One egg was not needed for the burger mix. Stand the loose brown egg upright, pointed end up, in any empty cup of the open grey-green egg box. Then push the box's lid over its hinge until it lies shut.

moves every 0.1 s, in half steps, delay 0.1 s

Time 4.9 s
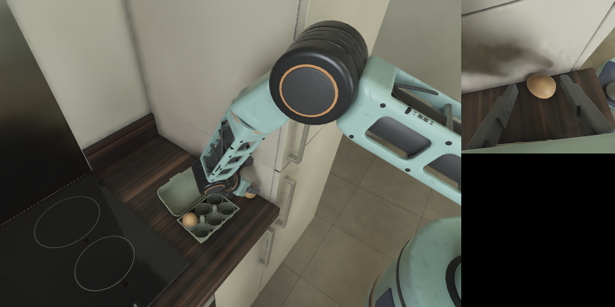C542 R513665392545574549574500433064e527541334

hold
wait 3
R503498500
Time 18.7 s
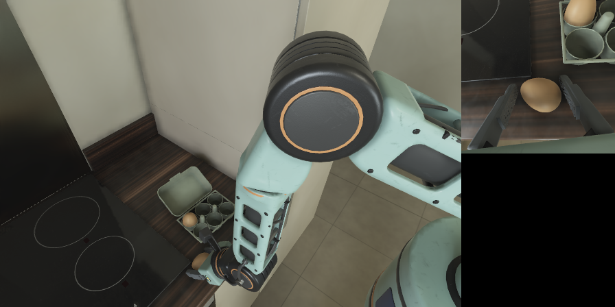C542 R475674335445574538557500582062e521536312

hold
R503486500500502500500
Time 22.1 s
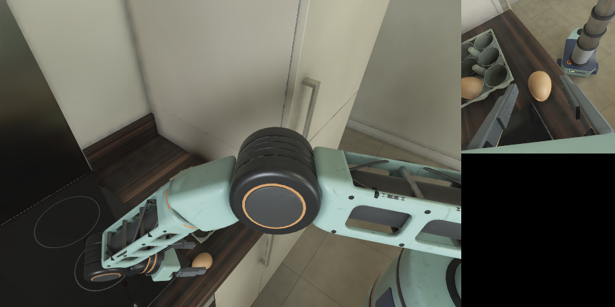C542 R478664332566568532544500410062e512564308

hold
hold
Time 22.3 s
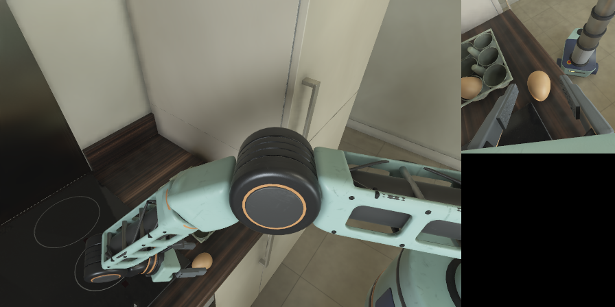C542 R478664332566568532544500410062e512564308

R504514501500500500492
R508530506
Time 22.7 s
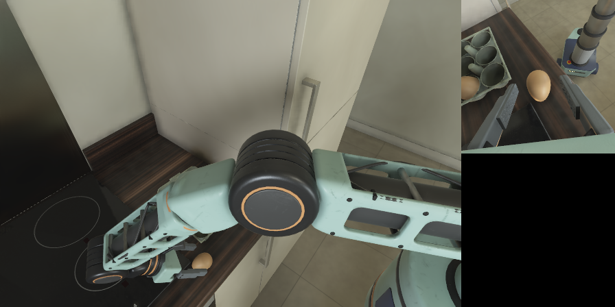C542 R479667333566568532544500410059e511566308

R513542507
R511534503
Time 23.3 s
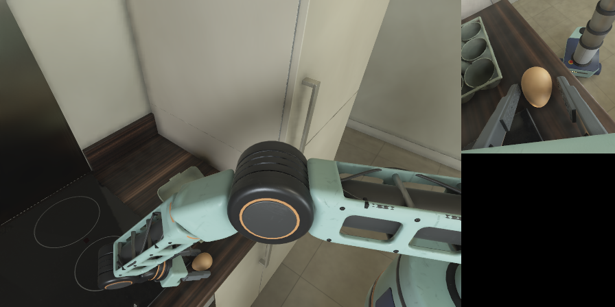C542 R481674333566567533545500410054e511570308

R503500503
hold
hold
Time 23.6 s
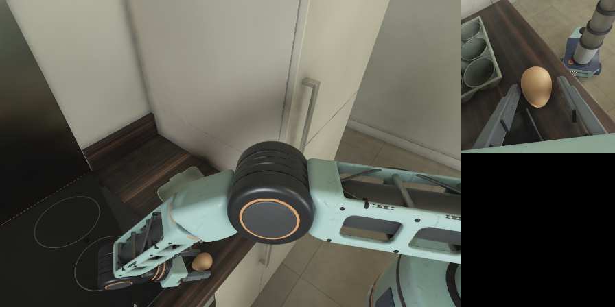C542 R481674333566567533545500410054e511570308

hold
hold
R500498503
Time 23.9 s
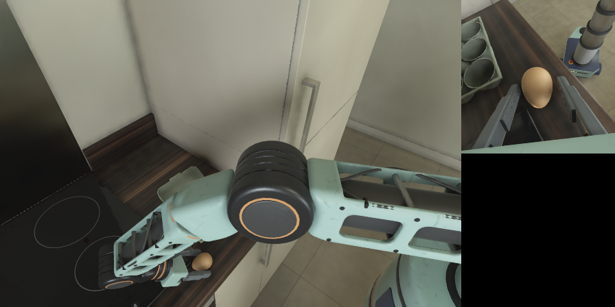C542 R481674333566567533544500410054e511570308

hold
hold
R500500500500500500485
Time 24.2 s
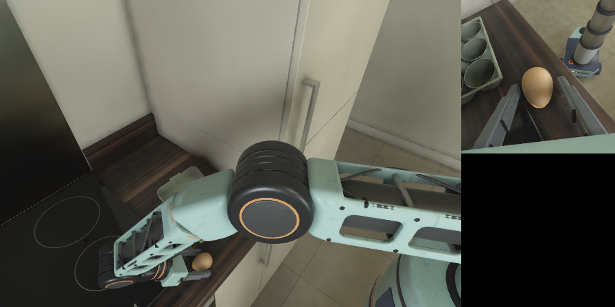C542 R481674334566567533544500410054e511570309

hold
hold
hold
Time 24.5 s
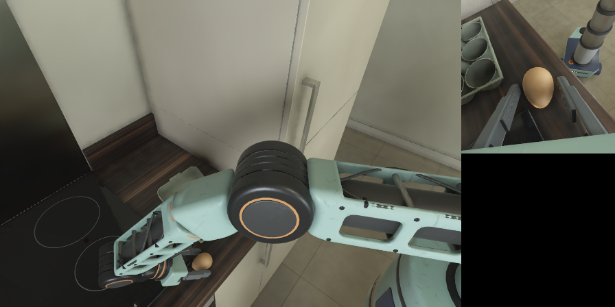C542 R481674334566567533544500410054e511570309

hold
hold
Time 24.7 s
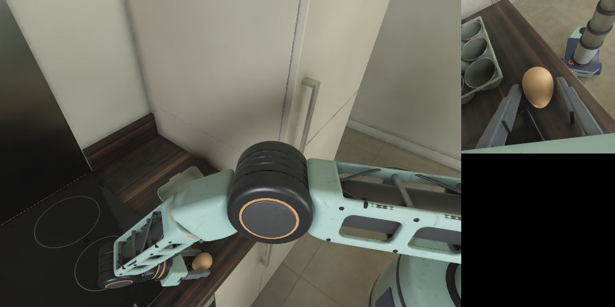C542 R481674334566567533544500410040e511570308

R503498500
hold
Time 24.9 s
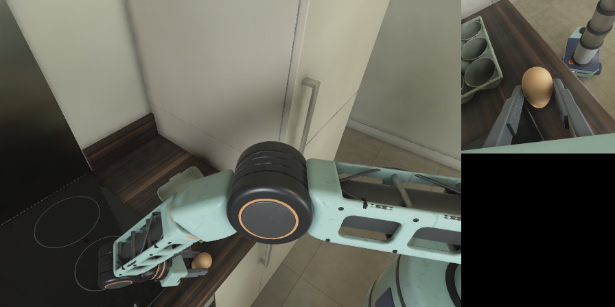C542 R481674333566567533545500410040e511570308

R500498500
R500498503
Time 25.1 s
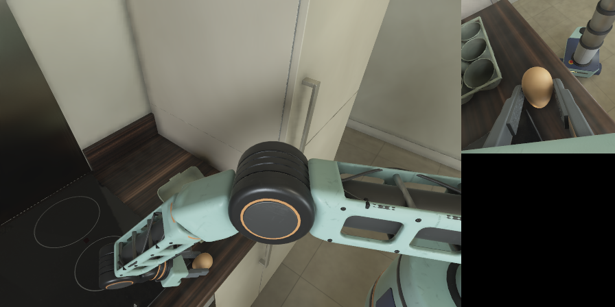C542 R481674333566567533545500411040e511570308

hold
hold
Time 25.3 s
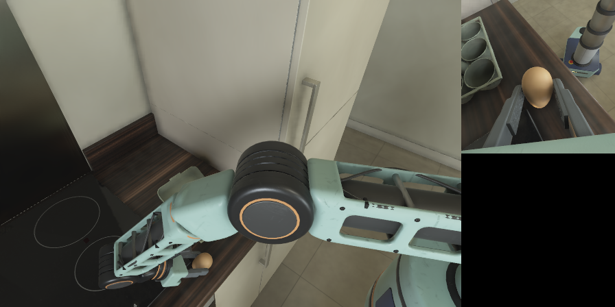C542 R481674334566567533544500410040e511570308

hold
hold
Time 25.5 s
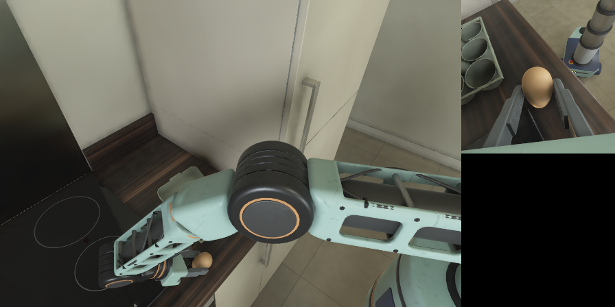C542 R481674334566567533544500410040e511570309

hold
R501500496
hold
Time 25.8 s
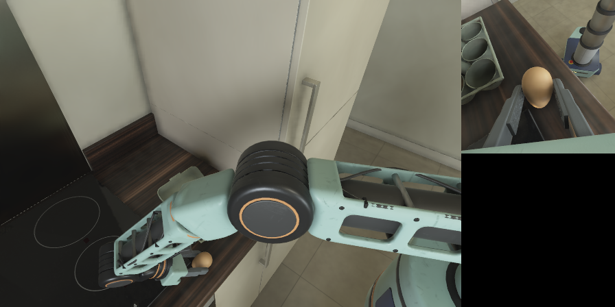C542 R481674334566567533544500410040e511570309

R501498496
hold
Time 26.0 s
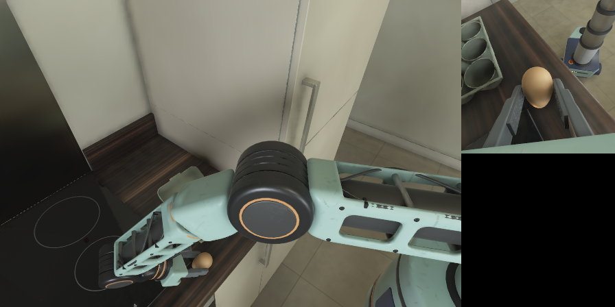C542 R481674333566567533544500410040e511570308

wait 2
R500488500
R500476500
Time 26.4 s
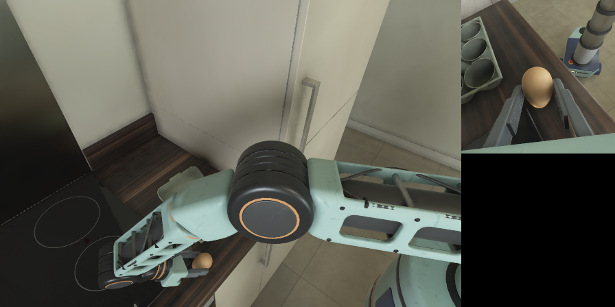C542 R481674333566567533544500410040e511570308

R500462500
R500456500e507462507
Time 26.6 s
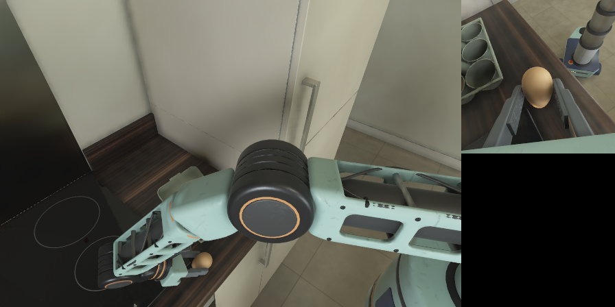C542 R481672333566567533544500410040e511568308

R500464500
R503478500
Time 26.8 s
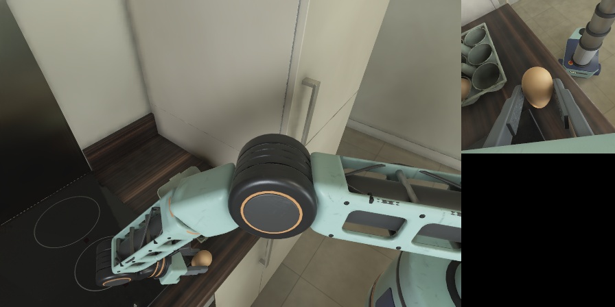C542 R481669333566567533545500410040e512565309

hold
R503494500
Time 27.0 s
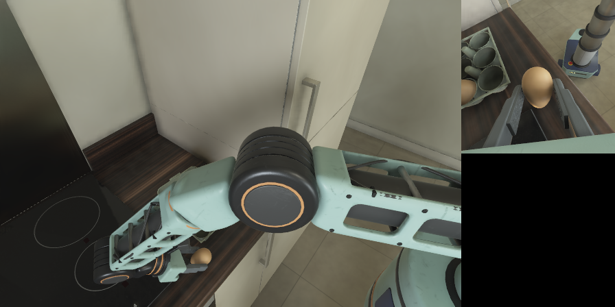C542 R481667334566567533544500410040e512564309

hold
R499500499
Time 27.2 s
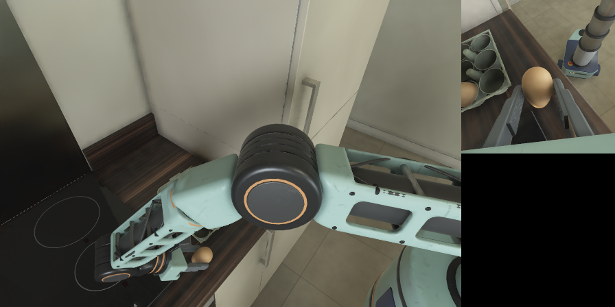C542 R481667334566567533544500410040e512564309

hold
hold
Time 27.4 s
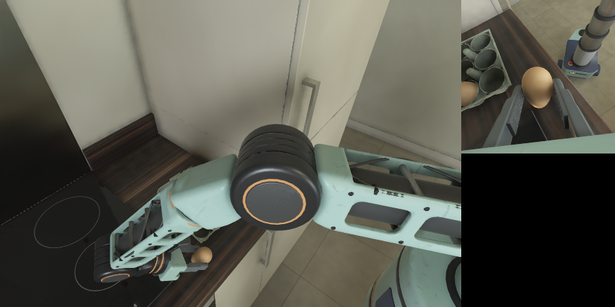C542 R481667334566567533544500410040e512564309

hold
hold
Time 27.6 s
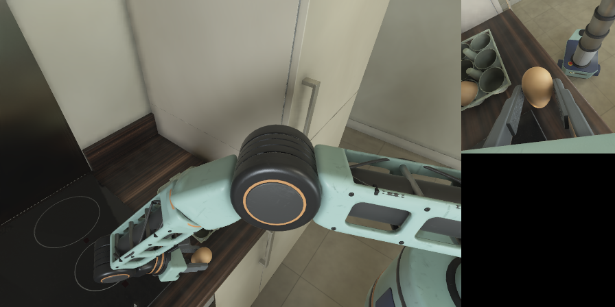C542 R481667333566567533545500410040e512564309

R513484510508502506500
R524470521518504513500
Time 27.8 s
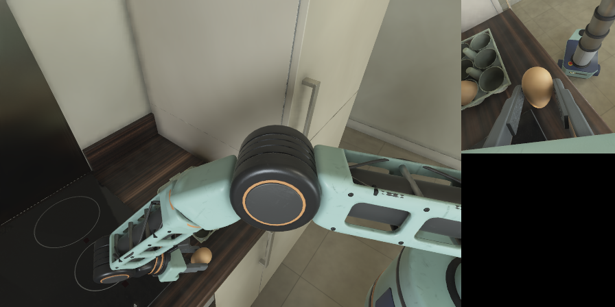C542 R481667333566567533545500410040e512563309

R534462534532508527500
R534462543545512540500
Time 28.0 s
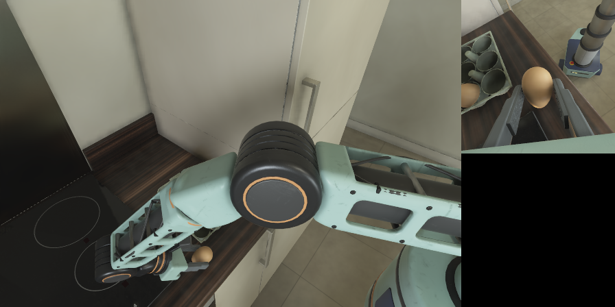C542 R484664336563568537543509410040e513557309

R528470548553516554500
R522476551556520566500
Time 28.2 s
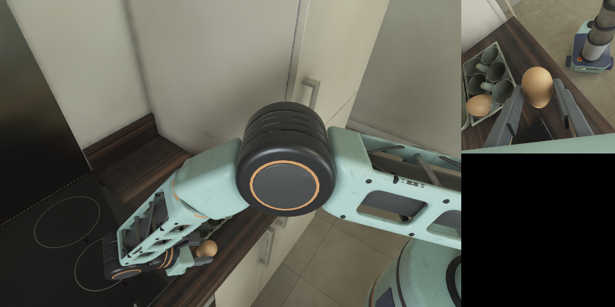C542 R485662338558570542539522411040e515549306

R515482552553522574500
R509488552547524580500
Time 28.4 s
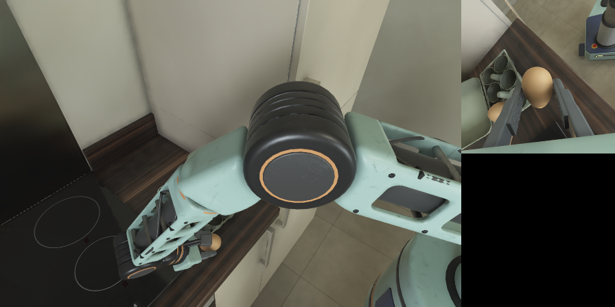C542 R487660342548572551529541414040e516541301

R504492550540524584500e520438432
R500492548535524587500e518452424
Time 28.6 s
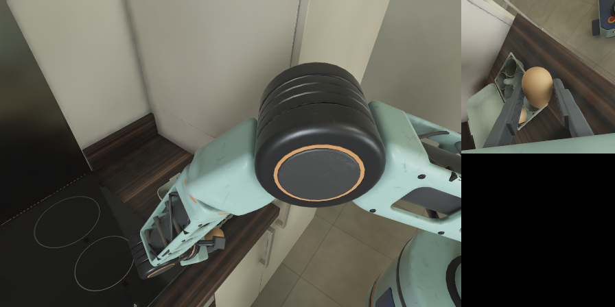C542 R488660347536574558513557419040e518536296

R497490548526524589500
R495490549520524589500
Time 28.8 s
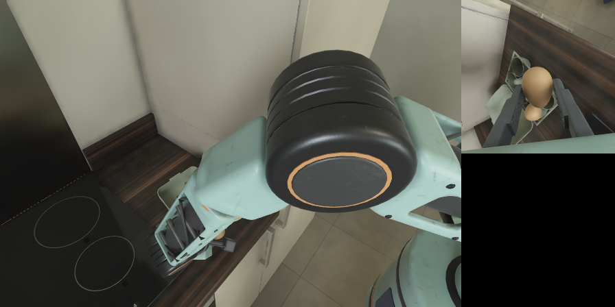C542 R488659351522575563494565425040e519533290

R494490545512522586500
R494492542506522581500
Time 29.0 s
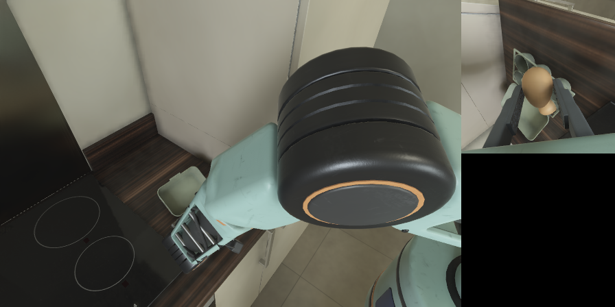C542 R487659355508575566474566429040e520533282

R495494538499520576500
R493494535494518576500e496652310
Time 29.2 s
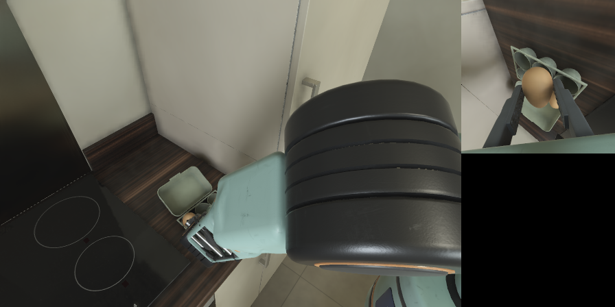C542 R487658358496574567456559432040e519538270

R490494532487516578500e499678336
R481494530482514579500e500668385
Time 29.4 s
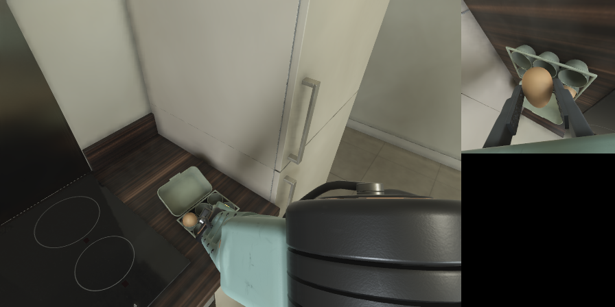C542 R488659361485574566442548434040e518551255

R479498527478512578500e496638442
R481512518474510568500e490600487
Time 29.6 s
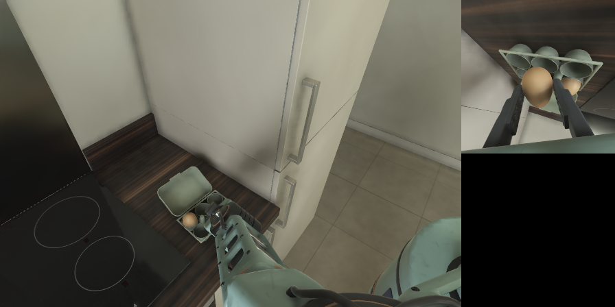C542 R486659363472572563431531435040e518563249

R486522511475508555500
R491518506481506535500
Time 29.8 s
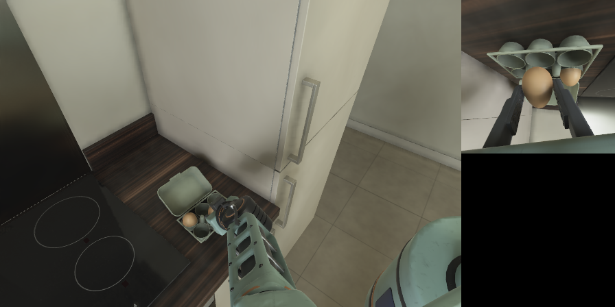C542 R485660364461571559425513435040e517569249

hold
R501502501
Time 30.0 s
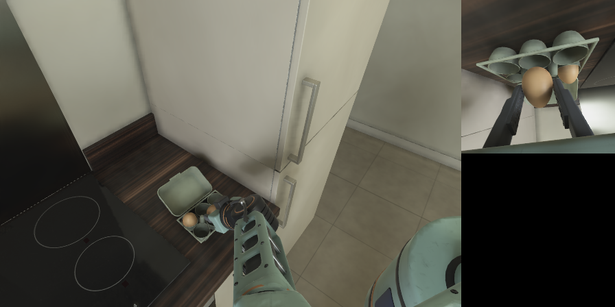C542 R484661365455569556423501436040e517571250

hold
R501502501
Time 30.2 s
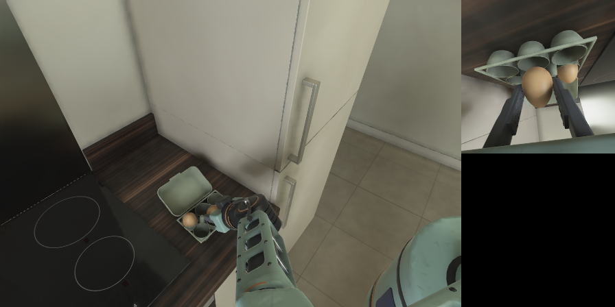C542 R484661365454569556423500436040e517571251

hold
hold
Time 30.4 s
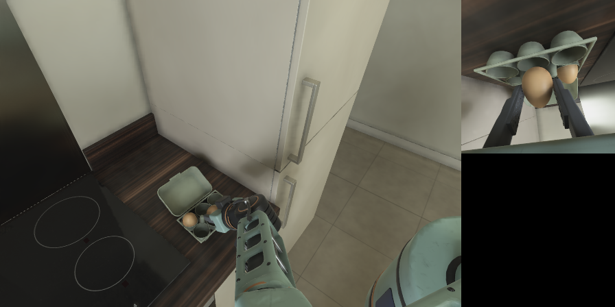C542 R484662365454569556423500436040e517571251

hold
R500502500
